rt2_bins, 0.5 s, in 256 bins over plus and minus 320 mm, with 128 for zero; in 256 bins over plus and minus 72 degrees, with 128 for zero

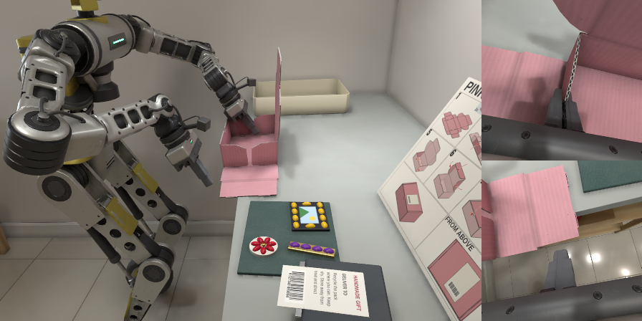R 358 -226 808, 47 0 -88, 0 -100 0, 0. L 466 119 803, 56 0 -83, 0 -100 0, 3. Base. Camera 511 -977 1230, -8 89 -44, 100 6 -6

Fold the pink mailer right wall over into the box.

0 138 126 110 128 88 129 255 128 128 128 128 128 128 254 128 128 128
